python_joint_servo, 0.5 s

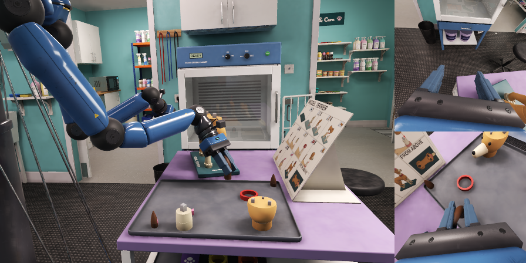R joints -20 23 77 -39 -90 -103, 617 -170 70, 33 -55 -76, -87 -50 -2, 21. L joints -6 0 118 -40 -86 -132, 519 317 158, 47 60 -64, 79 -62 0, 73. Torso joints 704. Base. Camera 286 -963 393, 26 94 -22, 96 -28 -4
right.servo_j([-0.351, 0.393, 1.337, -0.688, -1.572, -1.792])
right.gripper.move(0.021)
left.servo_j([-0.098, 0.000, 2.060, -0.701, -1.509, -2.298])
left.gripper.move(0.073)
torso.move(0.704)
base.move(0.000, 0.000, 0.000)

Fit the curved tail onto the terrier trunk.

right.servo_j([-0.391, 0.274, 1.630, -0.783, -1.451, -1.799])
right.gripper.move(0.000)
